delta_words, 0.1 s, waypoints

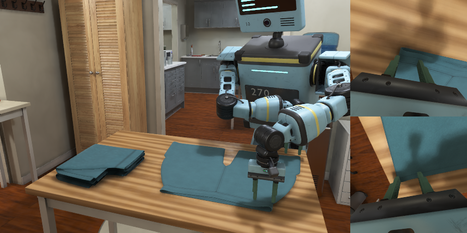R 538 511 1174, 0 100 2, -94 0 33, 46. L 290 512 802, 1 100 -1, -94 1 33, 47. Base. Camera 551, 0 28 96, 100 1 0

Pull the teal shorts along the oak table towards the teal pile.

R down 3 tipaway 0 L down 2 cw 1 B500500500
